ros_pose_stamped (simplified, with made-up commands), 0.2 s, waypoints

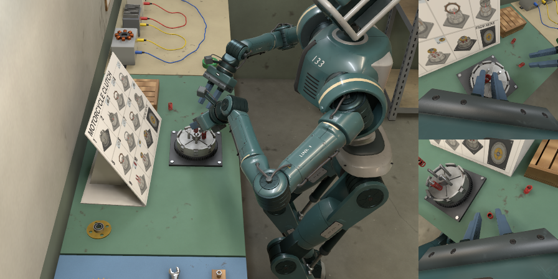R 429 -168 66, 49 42 -76, 64 -77 -1, 32. L 460 29 127, 51 -51 -69, -70 -71 1, 14. Base. Camera 465 1459 1236, -3 -77 -63, -100 1 3
right_pose: {position: {x: 0.4285, y: -0.1678, z: 0.0657}, orientation: {x: -0.882, y: -0.320, z: -0.323, w: 0.122}}
right_gripper: {position: 0.0317}
left_pose: {position: {x: 0.4595, y: 0.0286, z: 0.1267}, orientation: {x: 0.852, y: -0.349, z: 0.360, w: 0.151}}
left_gripper: {position: 0.0143}
base: {forward: 0.0000, left: 0.0000, turn_left: 0.000}

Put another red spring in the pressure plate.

right_pose: {position: {x: 0.4286, y: -0.1674, z: 0.0660}, orientation: {x: -0.882, y: -0.320, z: -0.323, w: 0.122}}
left_pose: {position: {x: 0.4585, y: 0.0268, z: 0.1253}, orientation: {x: 0.851, y: -0.349, z: 0.361, w: 0.152}}
left_gripper: {position: 0.0094}
base: {forward: -0.0001, left: 0.0000, turn_left: 0.000}
